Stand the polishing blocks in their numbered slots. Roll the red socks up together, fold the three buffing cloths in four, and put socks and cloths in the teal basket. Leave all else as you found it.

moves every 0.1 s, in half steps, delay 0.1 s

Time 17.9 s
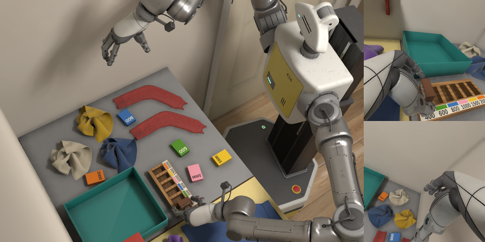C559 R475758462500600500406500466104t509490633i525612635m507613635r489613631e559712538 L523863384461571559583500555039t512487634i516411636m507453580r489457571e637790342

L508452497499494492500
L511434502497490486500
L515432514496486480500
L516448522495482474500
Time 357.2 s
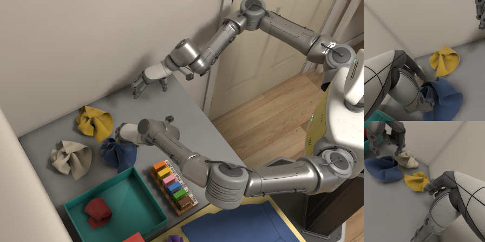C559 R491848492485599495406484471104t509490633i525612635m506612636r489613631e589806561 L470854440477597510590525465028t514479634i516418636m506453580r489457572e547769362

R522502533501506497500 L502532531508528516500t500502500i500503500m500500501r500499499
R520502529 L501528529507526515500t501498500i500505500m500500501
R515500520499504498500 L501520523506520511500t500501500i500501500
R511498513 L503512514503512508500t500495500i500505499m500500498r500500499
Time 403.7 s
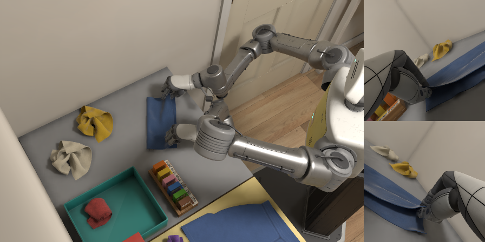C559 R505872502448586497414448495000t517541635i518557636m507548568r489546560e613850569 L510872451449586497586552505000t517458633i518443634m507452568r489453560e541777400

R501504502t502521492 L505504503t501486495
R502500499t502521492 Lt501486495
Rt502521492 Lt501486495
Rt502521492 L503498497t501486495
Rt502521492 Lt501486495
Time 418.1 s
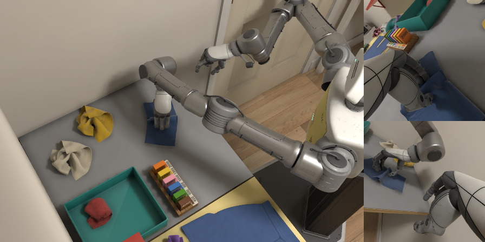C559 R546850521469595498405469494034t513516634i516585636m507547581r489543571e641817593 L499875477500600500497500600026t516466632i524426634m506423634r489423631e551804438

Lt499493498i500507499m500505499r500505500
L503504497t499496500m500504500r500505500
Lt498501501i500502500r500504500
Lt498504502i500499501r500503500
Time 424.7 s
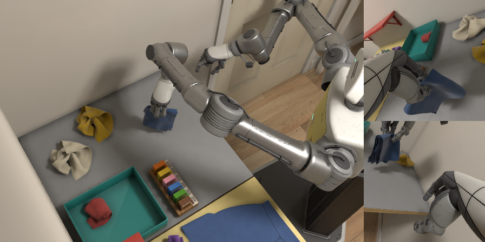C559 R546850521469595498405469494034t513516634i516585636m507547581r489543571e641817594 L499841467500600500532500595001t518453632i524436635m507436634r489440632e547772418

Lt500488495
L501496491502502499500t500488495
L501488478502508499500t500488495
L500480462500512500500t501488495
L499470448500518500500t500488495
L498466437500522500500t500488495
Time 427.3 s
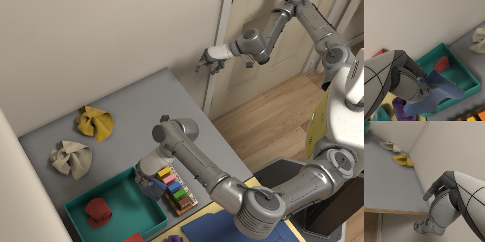C559 R546850521469595498405469494034t513516634i516585636m507547581r489543571e641817594 L493827392500600501582499557001t518453632i524437635m507436634r489440632e565758337

L498562475503504495500t500488495
L499562490503500495500t500488495
L499550498t500488495e486514509
L500532500502500499500t500488495
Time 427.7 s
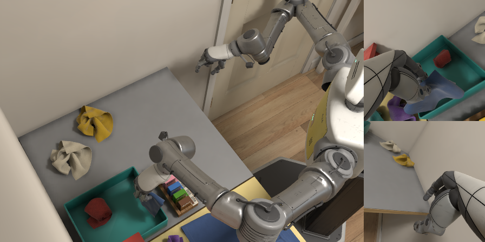C559 R546850521469595498405469494034t513516634i516585636m507547581r489543571e641817594 L492838386504600502584496554001t518453632i524437635m507436634r489440632e565764333

L503512501502500499500t500488495
Lt500488495
Lt500488495
Lt500488495
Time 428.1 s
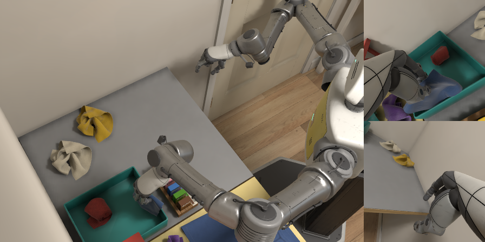C559 R546850521469595498405469494034t513516634i516585636m507547581r489543571e641817594 L492843386505600503584494555001t518453632i524437635m507436634r489440632e565764333

Lt500488495
Lt500488495
Lt500488495
Lt500488495
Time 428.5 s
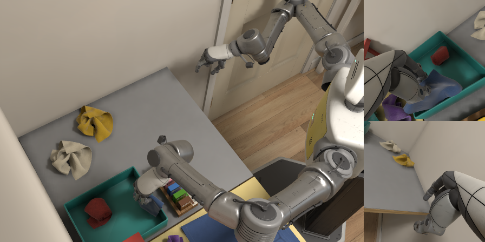C559 R546850521469595498405469494034t513516634i516585636m507547581r489543571e641817594 L492843386505600503584494555001t518453632i524437635m507436634r489440632e565764333

Lt500488495
Lt500488495
L503498501t500488495
Lt500488495
L503498501t500488495
Lt500488495
Lt500488495
Lt500488495
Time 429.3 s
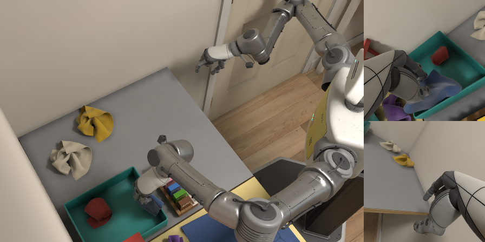C559 R546850521469595498405469494034t513516634i516585636m507547581r489543571e641817594 L492843386504600503584494555001t518453632i524437635m507436634r489440632e564764334

L500504500501500497500t500488495
L497512497503500497500t500488495
L496522495504500494500t500488495
L493528492506500492500t500488495
L490530491508500487500t500488495
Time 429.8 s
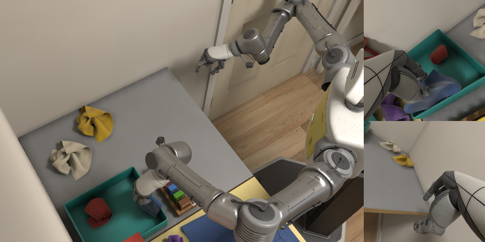C559 R546850521469595498405469494034t513516634i516585636m507547581r489543571e641817594 L491845386507600505583491554001t518453632i524437635m507436634r489440632e564766334

L486528490508500487500t500488495
L485528488510500486500t500488495
L483528487510500486500t500488495
L482526485510500486500t501488495
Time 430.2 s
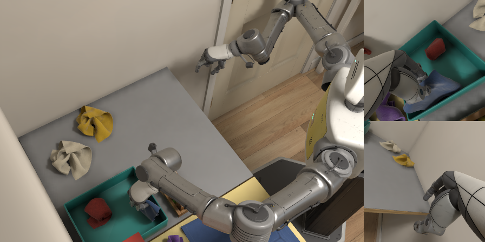C559 R546850521469595498405469494034t513516634i516585636m507547581r489543571e641817594 L489852384517598511582480554001t518453632i524437635m507436634r489440632e561770334

L482526485510500486500t501488495
L480526486511500488500t501488495
L478524486509500489500t501488495
L478522484509500489500t501488495
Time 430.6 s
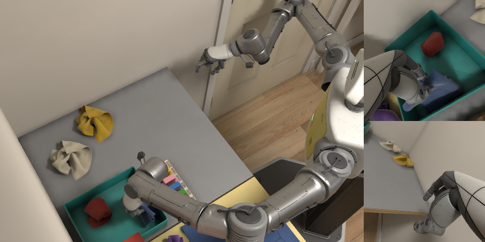C559 R546850521469595498405469494034t513516634i516585636m507547581r489543571e641817594 L485857381527595518579468552001t518453632i524437635m507436634r489440632e559776334

L480522484509500489500t501488495
L480522484509500489500t501488495
L478522484509500489500t501488495
L478520484507500489500t501488495
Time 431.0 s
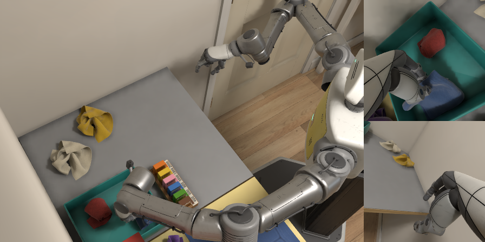C559 R546850521469595498405469494034t513516634i516585636m507547581r489543571e641817594 L480862378535591523576458549001t518453632i524437635m507436634r489440632e555782336

L478520484507500489500t501488495
L478518484506500492500t501488495
L477518482506500492500t501488495
L480516486504500494500t501488495
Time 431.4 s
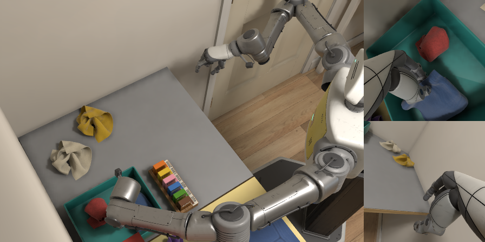C559 R546850521469595498405469494034t513516634i516585636m507547581r489543571e641817594 L475867375543586528572449547001t518453632i524437635m507436634r489440632e551789340

L486510490503500497500t501488495
L494504496t501488495
Lt501488495
Lt501488495
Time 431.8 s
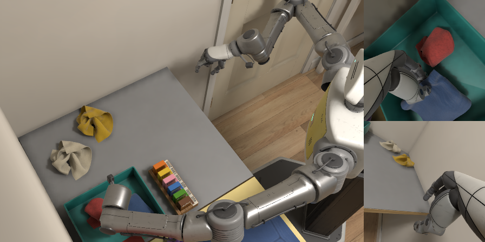C559 R545850521469595498405469494034t513516634i516585636m507547581r489543571e641817594 L472869373546584530570446546001t518453632i524437635m507436634r489440632e549793344

Lt501488495
Lt501488495
Lt501488495
Lt501488495
Lt501488495
Lt501488495
L499498498501500497500t501488495
L496498495503498495500t500490496
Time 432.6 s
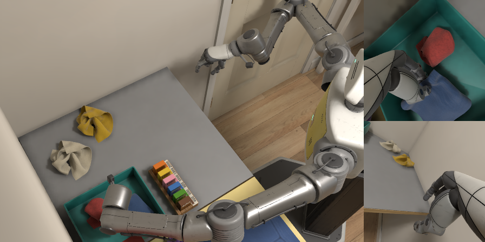C559 R546850521469595498405469494034t513516634i516585636m507547581r489543571e641817594 L472869373545584530571446546001t518453632i524437635m507436634r489440632e549793343

L497498497503498495500t500493497i500507498m500502499
L499496498503500497500t500494498i500506498m500502500
L502494499501500497500t500496499i500505499r500499500
L503494501501500497500t499503501i500501500m500500501r500497500
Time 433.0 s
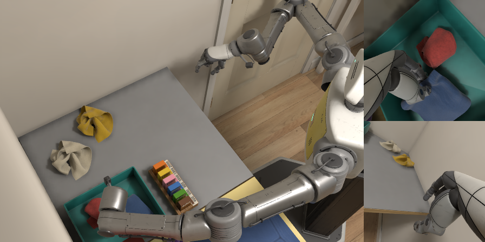C559 R545850521469595498405469494034t513516634i516585636m507547581r489543571e641817594 L471869372548582531569443545001t518454632i525437635m507436634r489440632e548795345

Lt498511502i500496501m500496501r500492500
L503496501t498508502i500498501m500500501r500496500
L501494497t498509501i500495500m500497500r500495500
L498494494t500502501i500499500m500501500r500500499
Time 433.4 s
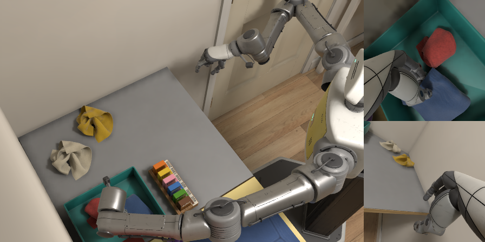C559 R546850521469595498405469494034t513516634i516585636m507547581r489543571e641817594 L471869372549581532568442545011t516462634i525435636m507434636r489434632e547795346

L496496493499500503500t499504500i500497500m500497500r500497500
L496498493t500501500i501500500m500499500r500499500
L497496491499500503500t499504500i500497500m500496500r500496500
L497496491499500503500t500500499i499500500m499500500r499500500
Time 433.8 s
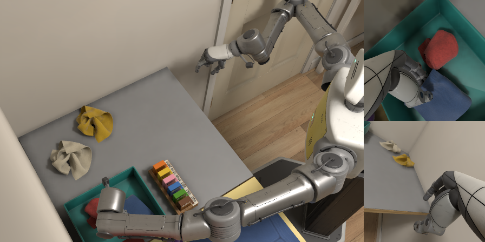C559 R546850521469595498405469494034t513516634i516585636m507547581r489543571e641817594 L470868371548582532568442545017t516466635i525433636m507433636r489432631e547796347

L497496491497500503500t500503500i500497500m500497500r500497500
L497496492t500500499i500499500m500500499r501500500
L496496493499500503500t499503500i500497500m500497500r500497500
L495496491499500503500t500501500i500499500m500499500r500499500
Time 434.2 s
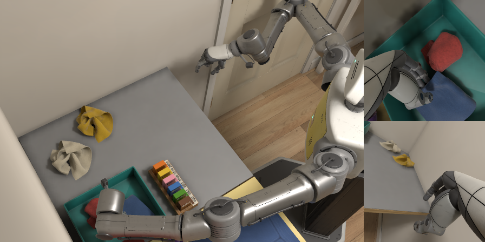C559 R546850521469595498405469494034t513516634i516585636m507547581r489543571e641817594 L469868369547583530569444546022t515468634i525430635m507430635r489430631e547796347

L496496489497500503500t500503500i500498500m500497500r500498500
L497496491497500503500t500501500m500499500r500499500
L495496491497500505500t500502500i500498500m500498500r500498500
L495496491
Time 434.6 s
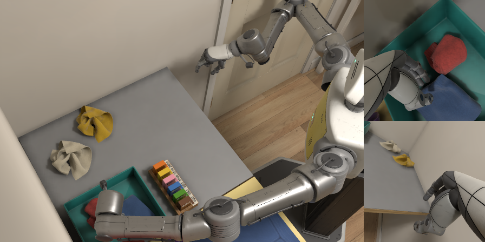C559 R546850521469595498405469494034t513516634i516585636m507547581r489543571e641817594 L467868367545584529570446546026t515471634i525428635m507428635r489428631e547796347

L495496491499500503500
L495496491499500503500t500501500i500499500
L498494494497500505500
L501490497494500508500t500501500m500499500r500499500
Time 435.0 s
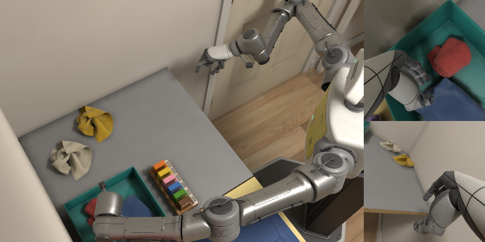C559 R546850521469595498405469494034t513516634i516585636m507547581r489543571e641817594 L465868365544585528571448547029t515472634i525427636m507427635r489426631e547796347

L504484501494500508500
L503484501494500508500t500501500i500499500m500499500r500499500
L503486501494500508500
L502486499494500508500t500501500m500499500r500499500
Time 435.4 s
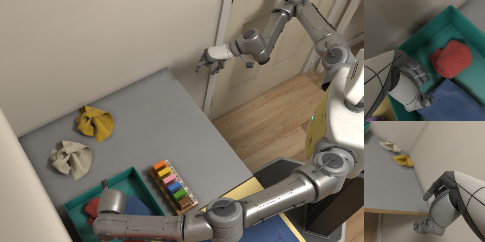C559 R546850521469595498405469494034t513516634i516585636m507547581r489543571e641817594 L465866365539589525574454549030t515472634i525426636m507426635r489425631e548793345

L503486501494500508500
L504486499494500508500
L505478503491500516500e510464492
L510470505485500524500e521450482
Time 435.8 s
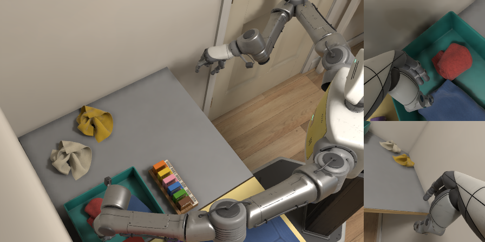C559 R546850521469595498405469494034t513516634i516585636m507547581r489543571e641817594 L465863364534592521577460550032t515473634i525426636m507425635r489424631e550789342

L515464508480500528500
L516464509480500530500
L515452512484500527500
L518438511484500522500
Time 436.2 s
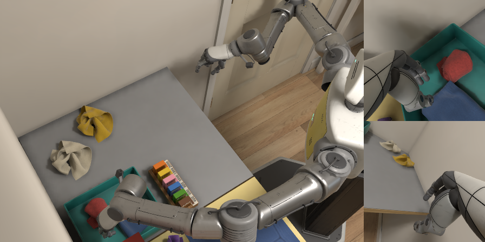C559 R546850521469595498405469494034t513516634i516585636m507547581r489543571e641817594 L466858365515598510582482554032t515473634i525426636m507425635r489424631e556778338

L519428513487500517500
L519432513490500514500
L513454508
L507480502
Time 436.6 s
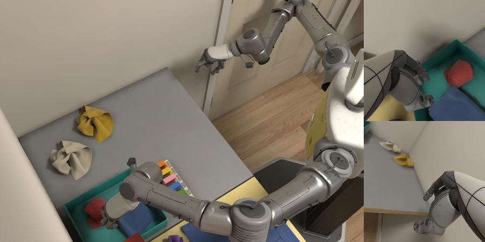C559 R546850521469595498405469494034t513516634i516585636m507547581r489543571e641817594 L468846367503600502583497555032t515473634i525426636m507425635r489424631e561769335

L502496499500500500500
hold
hold
hold
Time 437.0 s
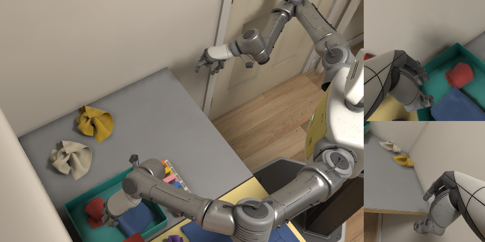C559 R546850521469595498405469494034t513516634i516585636m507547581r489543571e641817594 L469842367500600500583500555032t515473634i525426636m507425635r489424631e562768335

Lt500501500i500499500
Lt499507502i499491502m499508495r500503498
Lt496519502i496478502m499523479r499519488
Lt495529500i494472500m500525462r500531468
Lt496528498i494473497m500516459r501527449
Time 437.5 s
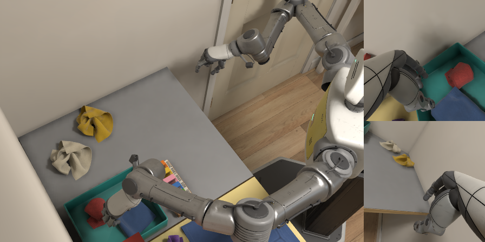C559 R546850521469595498405469494034t513516634i516585636m507547581r489543571e641817594 L469842367500600500583499555044t512486636i522409638m506443620r488438623e562768335

Lt497518497i498484497m501504471r501512460
Lt499508498i497493498m501502487r501501479
Lm501501493r501500493
Lr500499495
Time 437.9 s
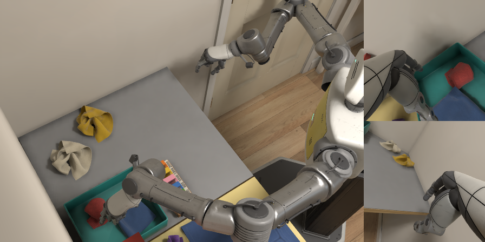C559 R546850521469595498405469494034t513516634i516585636m507547581r489543571e641817594 L469842367500600500583500555073t509510633i517388634m507453584r489458576e562768335

L502498506t500497501i499503501
L499496517498504501500t501494501i500506501
L496496531499508503500t501491501i500509501
L494496544499510504500t501490500i500509500
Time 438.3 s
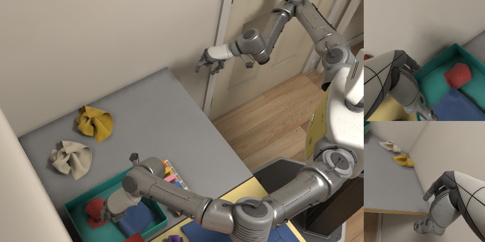C559 R546850521469595498405469494034t513516634i516585636m507547581r489543571e641817594 L469842370500600500584500554066t509505634i516393636m507453580r489457572e561768336

L494496553499512504500t501491500i500509500
L494494557497512505500t501491500i500510500e480494534
L493494559497512505500t501491500i500510500e479494537
L492494558497512505500t501491500i500510500e480496534
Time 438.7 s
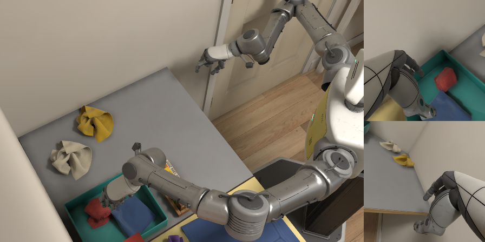C559 R546850521469595498405469494034t513516634i516585636m507547581r489543571e641817594 L467842380497600499588503547048t511493634i516406636m507453580r489457572e558767340

L494496557499514504500t501492500i500504500
L494496557499514504500t500498500i500504500
L493496555499512504500t500498500i500502500
L492494558499512504500
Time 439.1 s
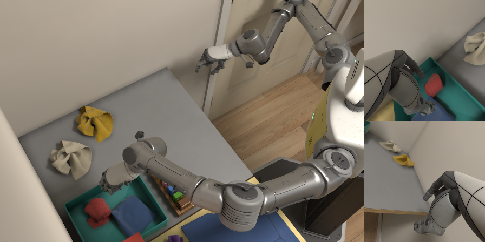C559 R546850521469595498405469494034t513516634i516585636m507547581r489543571e641817594 L465841392494600498592506538036t513486634i516413636m507453580r489457572e555766346

L492494558497514505500
L493496555497514505500t499501500i500503500
L493496555499512504500t500495499i501509499m500500498r500500498
L493496555499512504500t500501500i500499500m499500500r500500499
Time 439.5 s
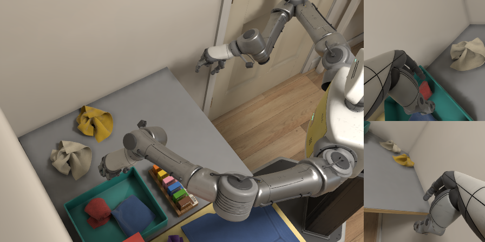C559 R546850521469595498405469494034t513516634i516585636m507547581r489543571e641817594 L463841404491600497595510529035t513485634i516416636m507453580r489457572e552766353

L492496558499514504500t500499500i500496500
L493498555497514505500t500501500m500500501r500500501
L493500555497512505500t501498500i500505500
L493502553499512504500t501495500i500509500
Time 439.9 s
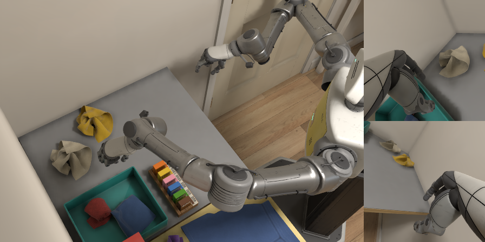C559 R546850521469595498405469494034t513516634i516585636m507547581r489543571e641817594 L461841415488599497597513520034t513484634i516415635m507453580r489457571e549767359

L491506556500512506500t501492500i500512500e484510541
L491512556500512506500t502490500i500511500e485510543
L493512553500510506500t501490500i500511500
L492514551502510506500t502490500i501511500
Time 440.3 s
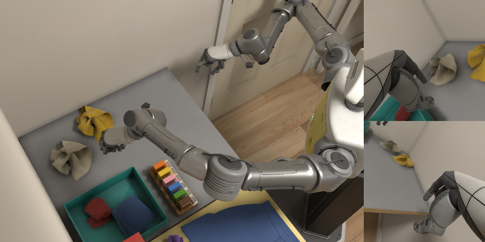C559 R546850521469595498405469494034t513516634i516585636m507547581r489543571e641817594 L458842427484599497598516512017t514474634i516429636m507453580r489457571e546768367

L492516551502512506500t502490500i501506500
L489518550500512506500i500503500
L491516549500512506500t500496499i500506498m500500499r500500499
L492516551500512506500t500501500i500501500m500499500r500499500
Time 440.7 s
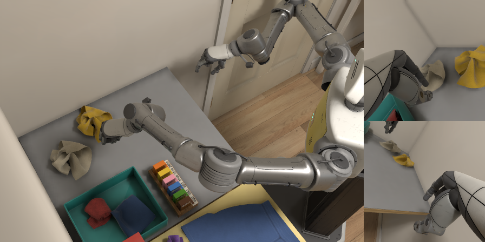C559 R546850521469595498405469494034t513516634i516585636m507547581r489543571e641817594 L456846438480598499598520504003t516464634i517437636m507453580r489457571e544771374

L492516551502510506500t500498500i500501500r500500501
L490516552503510508500t500497499i500501499m499500500r500500501
L492516551501512508500t501489497i502511496m500500497r500500497
L492516551500512506500t500499501i500499501m500501500r500500499
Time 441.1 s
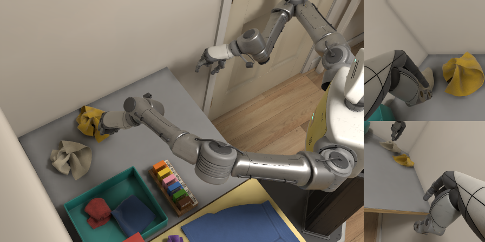C559 R546850521469595498405469494034t513516634i516585636m507547581r489543571e641817594 L453850449476597501597524497000t517461633i518441634m506453580r489457572e541775382

L492516551500510506500t499500500i500498501m500500501
L492518551500510506500t500498500i500501500m500500499r500500499
L491520549500512506500t500501501i500498501m500500501r500500501
L493524547503514508500i499497501m500500501
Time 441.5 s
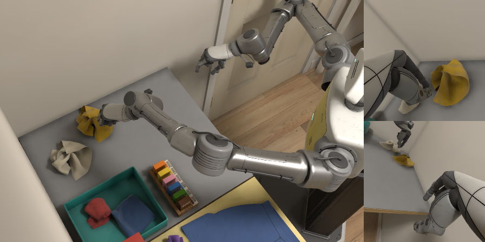C559 R546850521469595498405469494034t513516634i516585636m507547581r489543571e641817594 L452853459473596502596527490000t517459633i518442635m507453579r489457570e540780390

L494532538502512506500t500501501i500499501
L495540529501506504500t501496500i500505500
L496548518t501494500
L500554506t500497499i500503499
